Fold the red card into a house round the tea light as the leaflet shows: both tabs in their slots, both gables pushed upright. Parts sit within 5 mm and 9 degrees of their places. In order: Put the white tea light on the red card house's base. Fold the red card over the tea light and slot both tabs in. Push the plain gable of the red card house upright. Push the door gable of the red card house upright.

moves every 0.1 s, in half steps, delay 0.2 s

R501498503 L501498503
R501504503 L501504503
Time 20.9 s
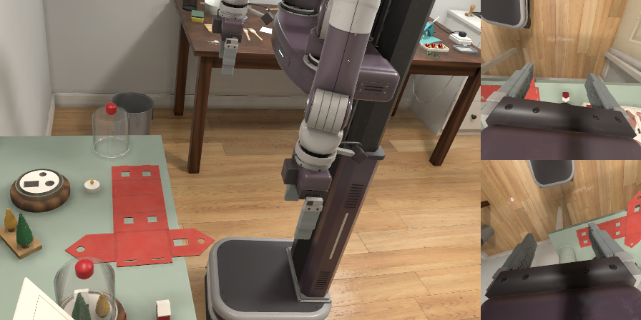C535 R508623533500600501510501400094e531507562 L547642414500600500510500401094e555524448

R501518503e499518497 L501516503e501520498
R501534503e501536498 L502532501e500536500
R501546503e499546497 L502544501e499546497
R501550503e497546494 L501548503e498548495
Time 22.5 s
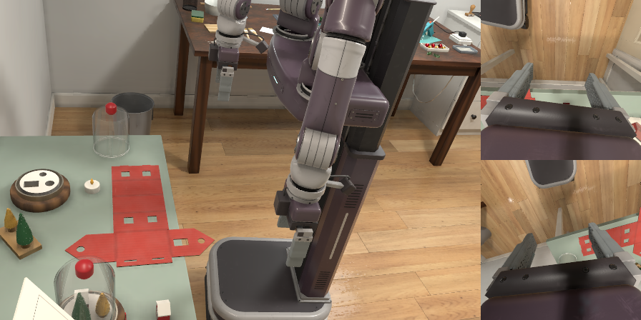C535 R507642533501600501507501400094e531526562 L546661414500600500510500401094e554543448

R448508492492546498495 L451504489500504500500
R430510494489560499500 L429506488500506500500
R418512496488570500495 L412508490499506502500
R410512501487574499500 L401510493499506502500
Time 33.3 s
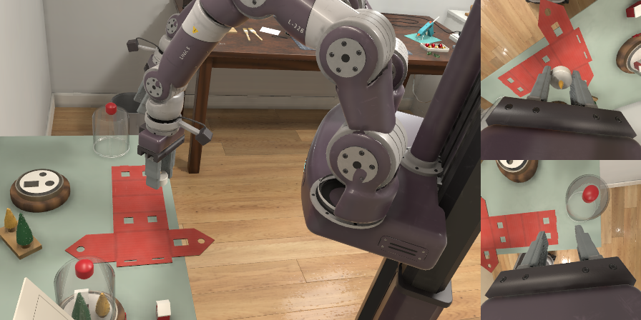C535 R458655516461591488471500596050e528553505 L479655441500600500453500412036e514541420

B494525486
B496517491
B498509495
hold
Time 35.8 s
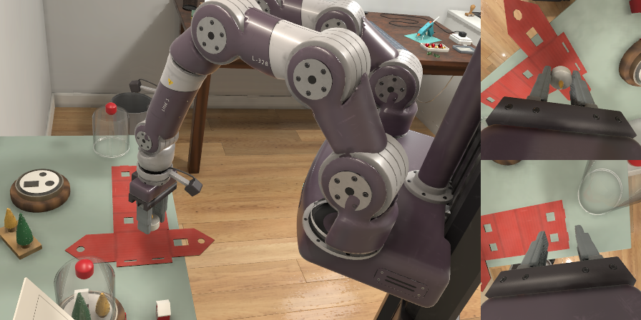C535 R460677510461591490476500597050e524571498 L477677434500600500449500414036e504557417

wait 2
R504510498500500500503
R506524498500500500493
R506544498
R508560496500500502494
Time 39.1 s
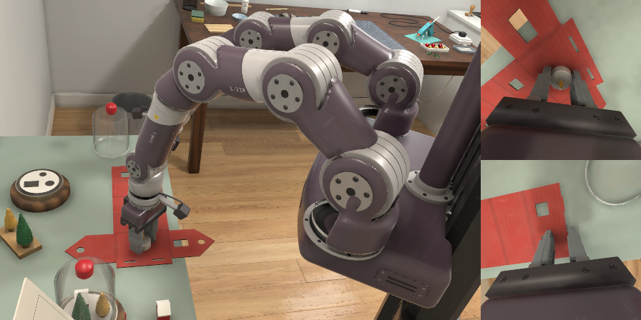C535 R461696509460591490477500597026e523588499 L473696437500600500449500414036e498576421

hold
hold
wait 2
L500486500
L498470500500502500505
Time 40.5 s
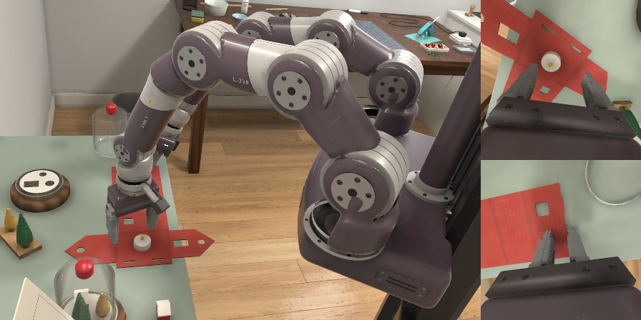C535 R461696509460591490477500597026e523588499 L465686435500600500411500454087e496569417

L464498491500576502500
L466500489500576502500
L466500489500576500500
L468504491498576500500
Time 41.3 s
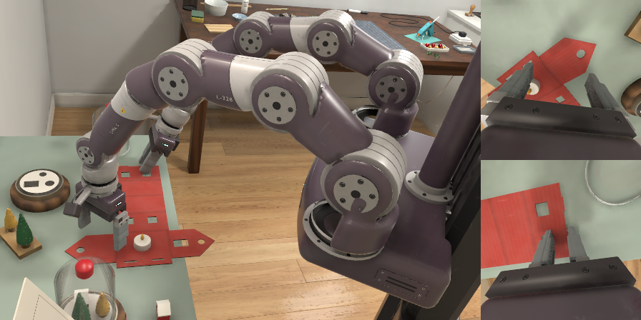C535 R461696509461591490477500597026e523588499 L450687431500600500423500564094e490577412

L474510493500564502500
L478514494500552500500
L482514496500532500500
L490512498500514502500
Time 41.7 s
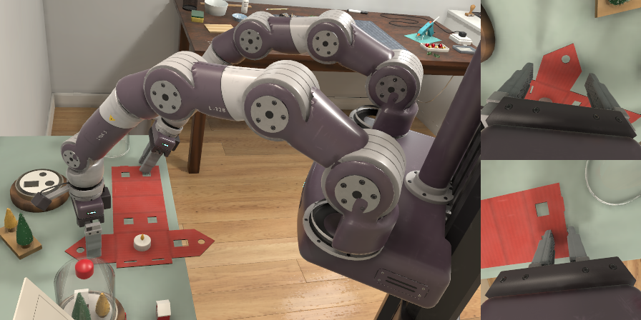C535 R461696509460591490477500597026e523588499 L443689430500600500465500594094e487582411

L498506498500506502500
hold
hold
L500498502
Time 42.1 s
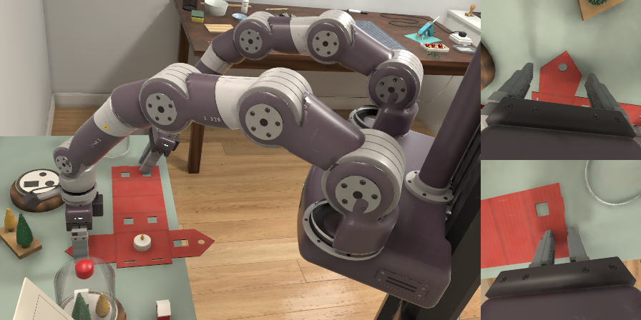C535 R461696509460591490477500597026e523588499 L441691429500600500476500597094e487585411

L500500502
L502508502
L502518500
L502526500
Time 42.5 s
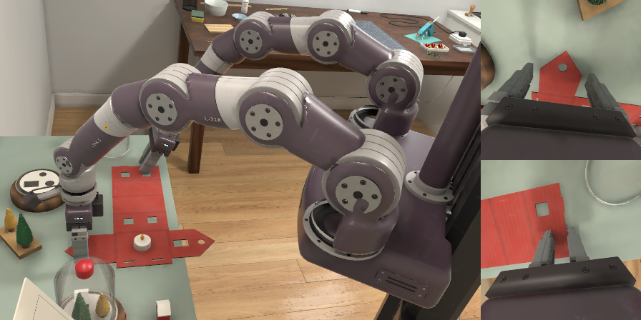C535 R461696509460591490477500597026e523588499 L441692429500600500476500597094e487586411

L502528502
L502520502
L500510500
hold
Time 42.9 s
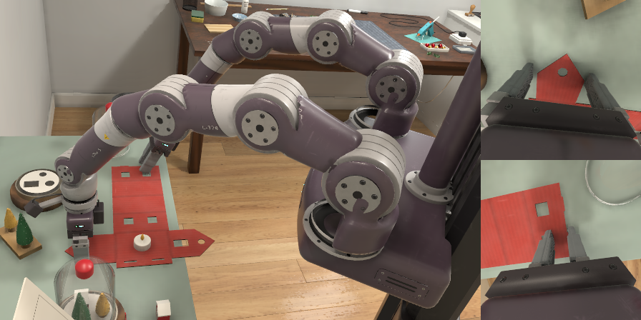C535 R461696509460591490477500597026e523588499 L441698429500600500476500597093e487591411

hold
hold
L502504500500500500482
hold
L502506498
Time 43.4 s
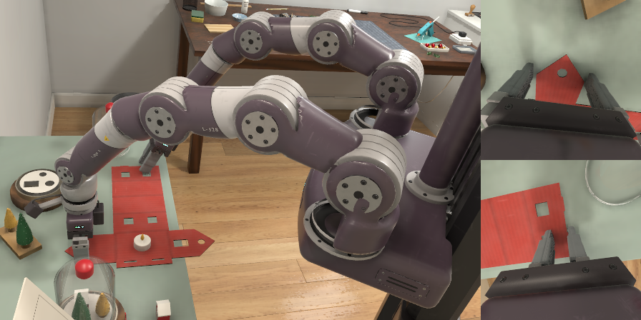C535 R461696509460591490477500597026e523588499 L441698429500600500476500597094e486591411

R502508500
hold
hold
R502494498508500502500
R502478496518500504500
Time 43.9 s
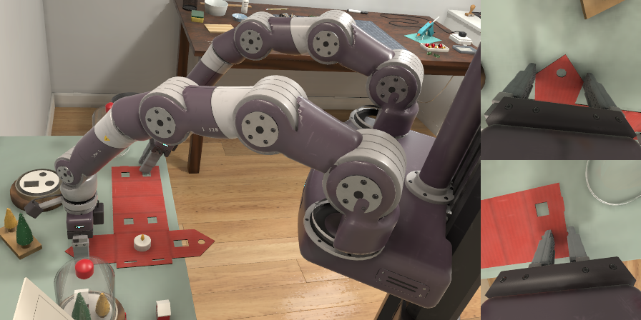C535 R461696509460591490477500597026e523588499 L441698430500600500476500597086e486591411

R502450492528500507500
R504430484538500509500
R508424476542500511500
R511426470542498513500
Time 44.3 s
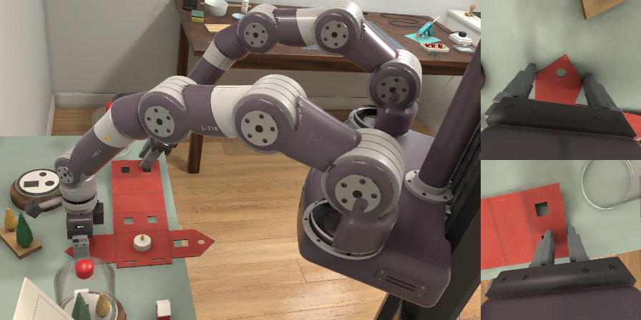C535 R462687508456589511478478595026e525578490 L441698430500600500476500597086e487591411

R511430462542498511500
R511436456544500511500
R513442452544500511500
R513444446544498511500
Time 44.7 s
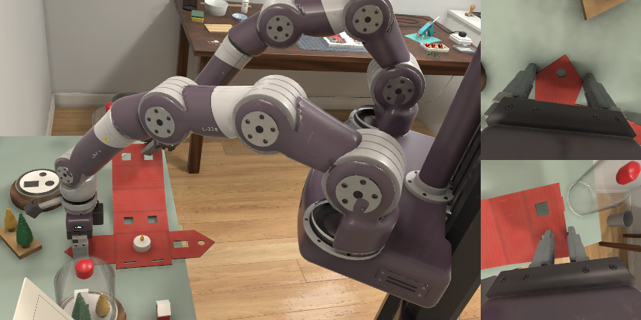C535 R464671501449576540481444581026e531570474 L441698429500600500477500597086e486591411

R515450444542498511500
R515458444540500511500
R513470456532500509500
R509480472520500504500
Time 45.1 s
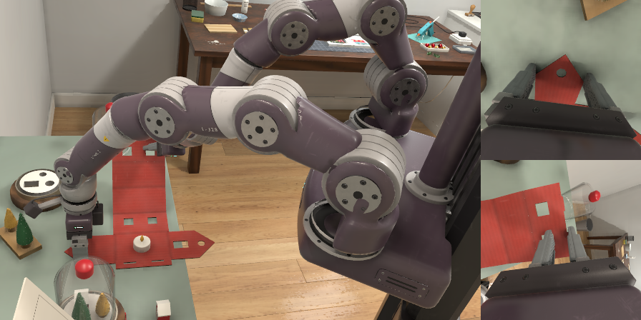C535 R466660490443555562486420558026e533569459 L441698429500600500477500597086e486591411

R502496494502500500500
R498512516488500498500
R491528538472498493500
R487540552458500489500
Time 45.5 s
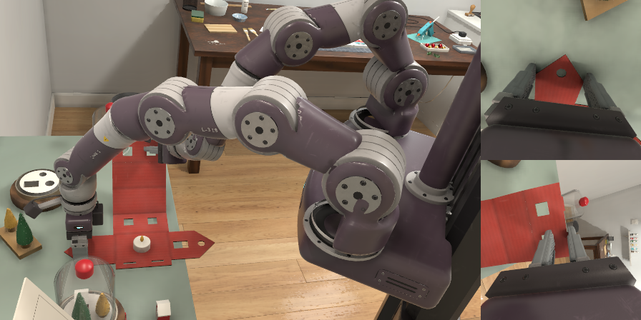C535 R467659488443551564487417554026e533570457 L441698429500600500477500597086e486591411

R487550554452500487500
R487558552450500487500
R489564546450500487500
R491566540450500487500
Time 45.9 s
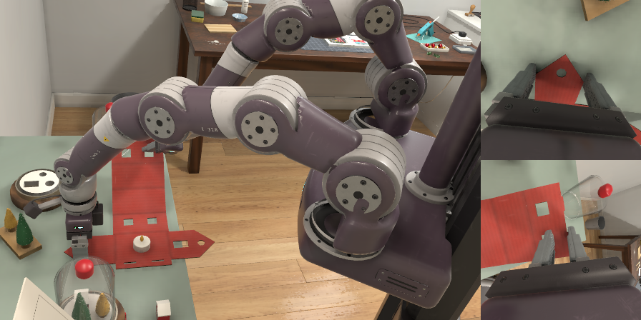C535 R464670500448574542481442579026e531569473 L441698429500600500477500597086e486591411

R493566532452500489500
R495564526456500489500
R498548518468500491500
R502532510480500496500
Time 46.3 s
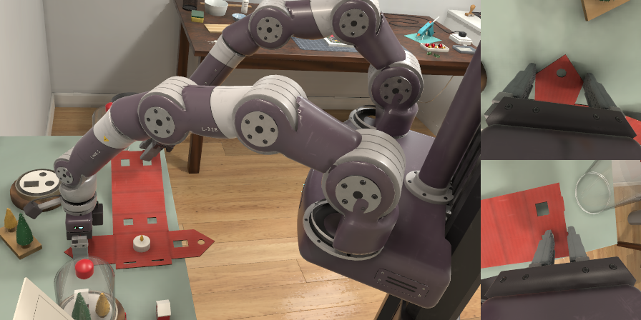C535 R462685507456589511477476594026e526577489 L441698429500600500476500597086e486591411

R502514506492500498500
R504502504498500500514
R504498502502500500509
hold
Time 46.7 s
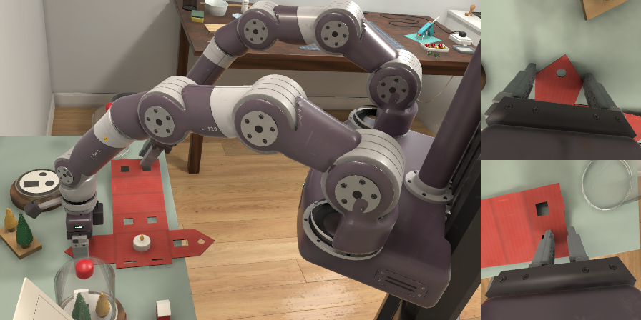C535 R462690508457590502476487596034e524580494 L441698429500600500476500597086e486591411

hold
R502500498500500500465
hold
hold
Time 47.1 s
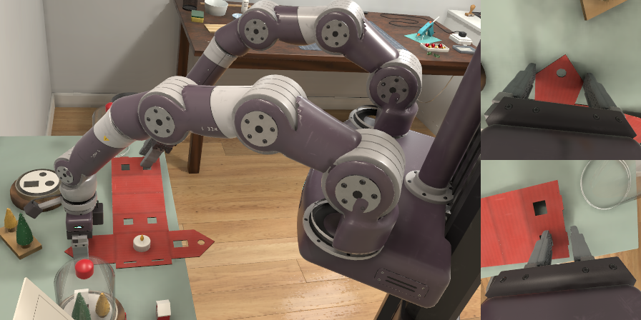C535 R462690508458590503476486596026e524580494 L441698429500600500476500597086e487591411

hold
hold
hold
R502488498510502502500
R502476492520502504500
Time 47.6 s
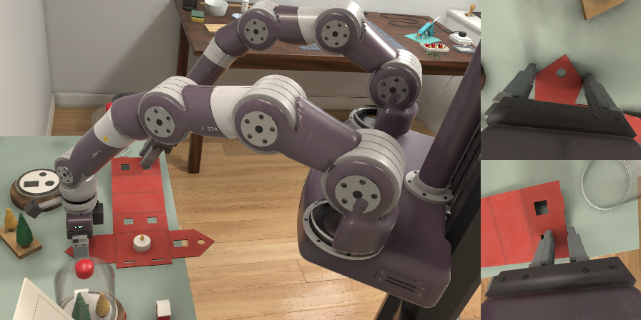C535 R462690508457590502476486596026e524580494 L441698429500600500476500597086e486591411

R504462486534502509500
R506450480544502513500
R509444472548500515500
R509444468552500513500
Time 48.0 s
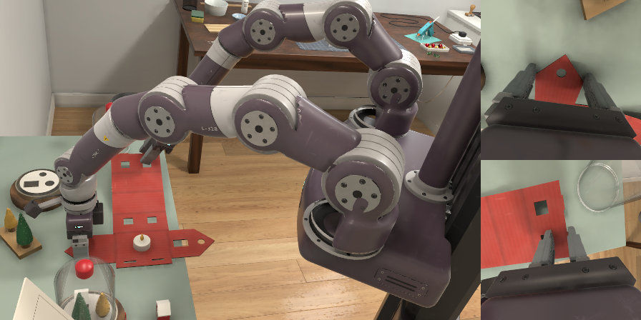C535 R462684507454586521478466591026e530577483 L441698429500600500476500597086e486591411

R509448462552500513500
R511450458552500513500
R511456454550498515500
R513464452552498515500
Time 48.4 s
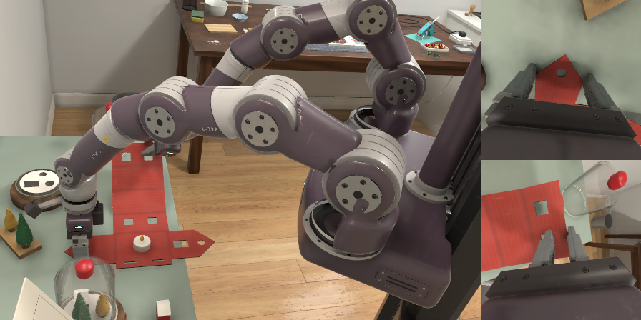C535 R464671500446566553483430570026e533576467 L441698429500600500477500597086e486591411

R513474450552498513500
R513482448550498513500
R515490444550496513500
R515496444552496513500
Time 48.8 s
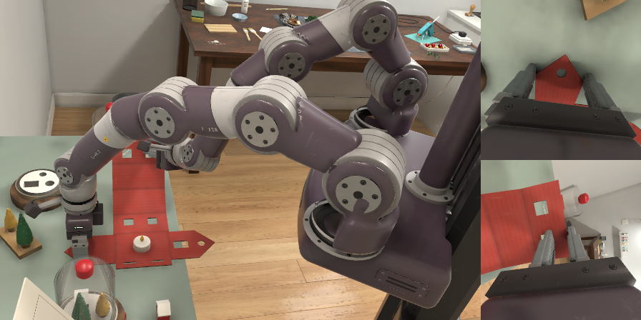C535 R466664491442534574492407536026e533586453 L441698429500600500477500597086e486591411

R515506444552496513500
R515512446548496513500
R515512458538496511500
R513506472526496507500
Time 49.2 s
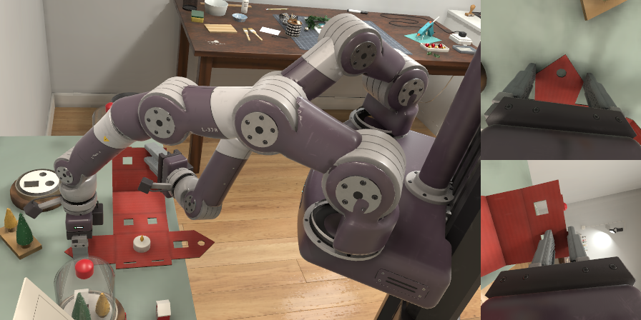C535 R469663479440498580500400498026e534607443 L441698429500600500477500597086e486591411

R508490482514498502500
R506472484504498500500
R508446476
R513428464
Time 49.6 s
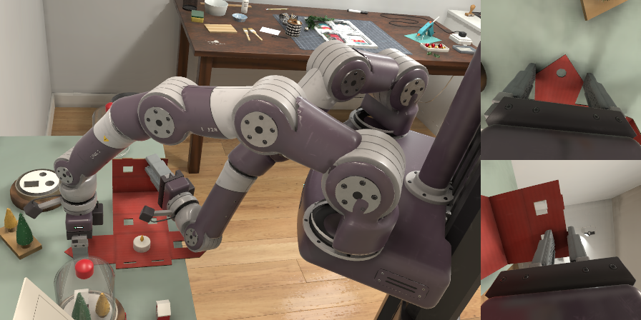C535 R470662473440482578504402481026e536611441 L441698429500600500477500597086e486591411

R517424450
R519430438
R521442430
R521454426
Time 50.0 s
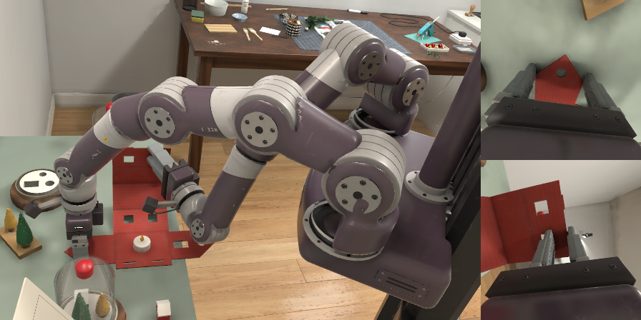C535 R472648463439484577503402482026e538597434 L441698429500600500477500597086e486591411

R517470440
R513482462
R504494496496500502500
R495500528490500500500
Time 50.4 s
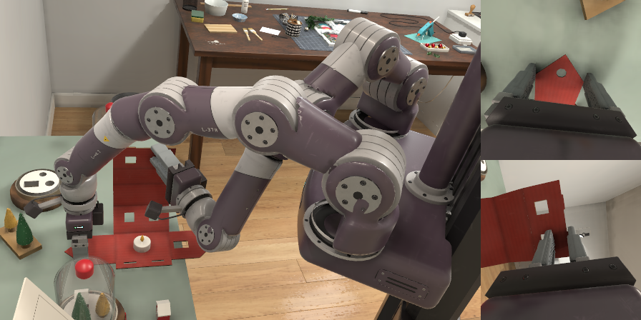C535 R476639449439483578503402481026e542593427 L441698429500600500477500597086e486591411

R487506558482500498500
R483514576476500496500
R480522584474502495500
R480530584472504493500
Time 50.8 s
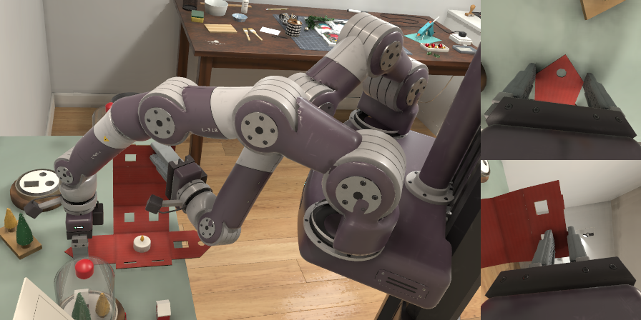C535 R474640457438491578502400490026e540587433 L441698429500600500477500597086e486591411

R480538582472504493500
R483542574474502493500
R487534556480502494500
R493522536486502496500
